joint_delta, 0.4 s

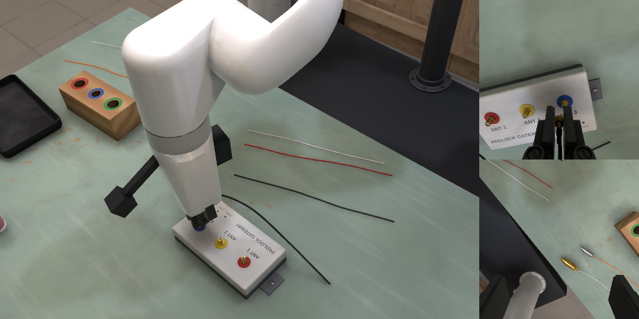R joints 53 -27 -23 112 -1 90 -25, 369 -167 290, -3 17 -99, 84 -53 -12, 89. L joints 83 39 -71 95 38 74 -5, 548 51 79, 0 0 -100, -19 -98 0, 7. Camera 751 449 653, -39 -55 -74, -75 65 -9

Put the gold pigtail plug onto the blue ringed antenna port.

L495508511498507493503493
